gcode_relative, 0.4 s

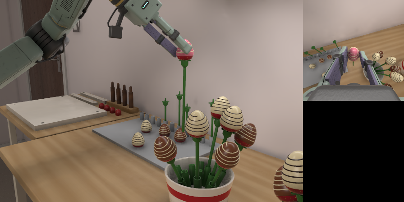R 691 -311 322, 71 -25 -66, -33 -94 0, 32. Base. Camera 241 -784 358, 60 76 -24, 78 -62 -1

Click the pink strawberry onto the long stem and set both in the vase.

G91 G1 X-45.7 Y-73.1 Z-8.2 A0.0 B0.0 C0.0 S26.6
